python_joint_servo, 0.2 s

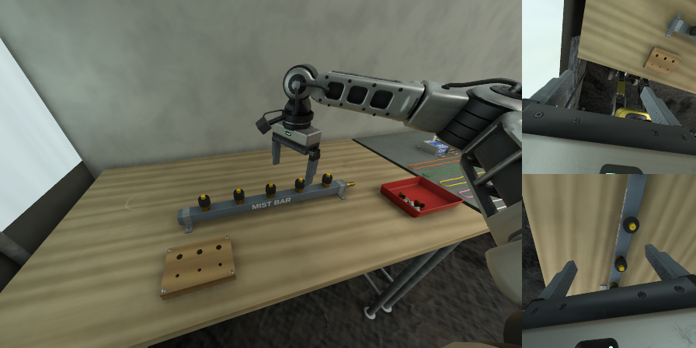R joints 106 49 -94 95 -79 96 119, 464 -242 159, 0 0 -100, 96 29 0, 110. L joints -17 137 43 86 135 -106 28, 380 300 373, 0 0 -100, 0 -100 0, 110. Torso joints 373. Base. Head -20 34. Camera 123 -30 414, 77 -28 -57, -34 -94 0
right.servo_j([1.846, 0.859, -1.649, 1.666, -1.383, 1.684, 2.085])
right.gripper.move(0.110)
left.servo_j([-0.298, 2.397, 0.743, 1.498, 2.362, -1.846, 0.485])
left.gripper.move(0.110)
torso.move(0.373)
base.move(0.000, 0.000, 0.000)
head.move(-0.352, 0.602)

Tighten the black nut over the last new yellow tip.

right.servo_j([1.889, 0.814, -1.647, 1.739, -1.329, 1.688, 2.206])
left.servo_j([-0.299, 2.396, 0.743, 1.500, 2.362, -1.843, 0.485])
